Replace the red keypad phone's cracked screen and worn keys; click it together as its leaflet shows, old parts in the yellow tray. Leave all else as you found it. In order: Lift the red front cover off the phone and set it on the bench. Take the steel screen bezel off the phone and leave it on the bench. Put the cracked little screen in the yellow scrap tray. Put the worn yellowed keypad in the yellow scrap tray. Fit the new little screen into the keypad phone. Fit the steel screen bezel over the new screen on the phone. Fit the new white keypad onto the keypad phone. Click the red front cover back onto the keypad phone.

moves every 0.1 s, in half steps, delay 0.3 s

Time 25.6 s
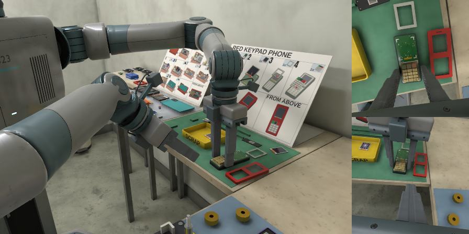C522 R508584396562571534548500412000e439537293 L528601418500600500548500412048e515521502

hold
L498498500500500500495
hold
L498498500500500500495
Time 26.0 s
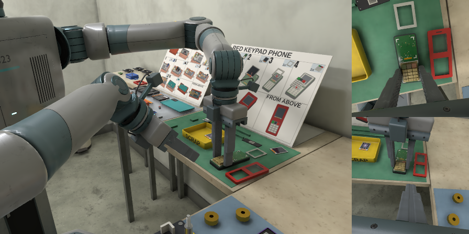C522 R508584396562571534548500413000e439537293 L528601418500600500548500412040e515521502

hold
L498492500
L498478500
L491464518
L481456547
L469462581
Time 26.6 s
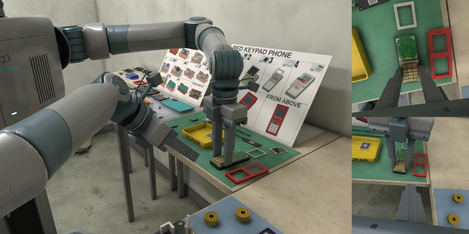C522 R508584396562571534548500413000e439537293 L528600418500600500548500412037e515521502

L459474612
L454486627
L451494634
L453500625e450504620
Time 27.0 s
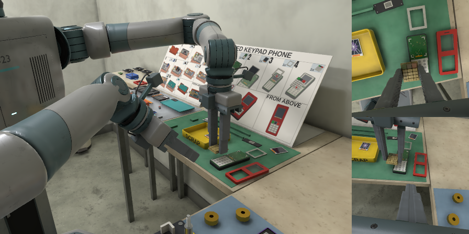C522 R508584396562571534548500413000e439537292 L525594427500600500548499412037e513518509

L457502612e450500601
L464506588
L475508560
L485508536
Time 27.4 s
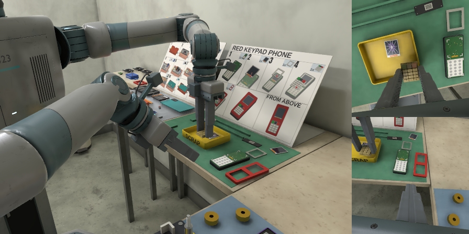C522 R508584396562571534548500413000e439537292 L517593449500600499548499412037e506518531

hold
hold
hold
hold
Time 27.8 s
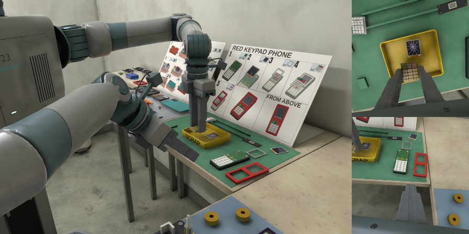C522 R508584396562571534548500413000e439537292 L513594459500600500548500412037e499519542

hold
L498506500
L500514500500502500500
L500522502
L500526500
L498526500
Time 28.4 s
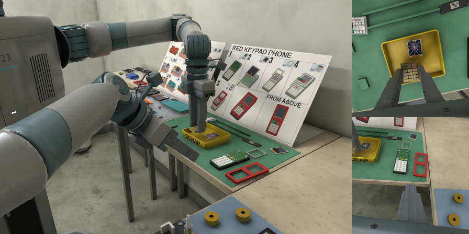C522 R508584396562571534548500413000e439537293 L513595459500600500548500412037e499519543

L498522498500500498500
L498516498
L498510498
L498506500
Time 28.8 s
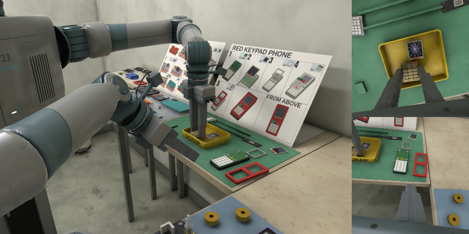C522 R508584396562571534548500413000e439537293 L513600460499600500548500412037e499521543

L498502500500500500510
L498500500500500500507
hold
hold
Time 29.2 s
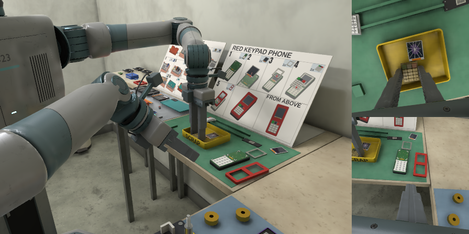C522 R508584396562571534548500413000e439537293 L513602460500600500548500412038e499522543

L498494498
L498484498
L498472498
L500466498
L507464497500502500500
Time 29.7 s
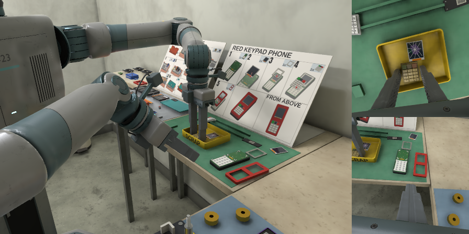C522 R508584396562571534548500413000e439537293 L513602460500600500548500412044e499523543

L532464486500506500500
L560466474502508500500
L590476460502510500500e532484445
L607486453500512500497e537486430
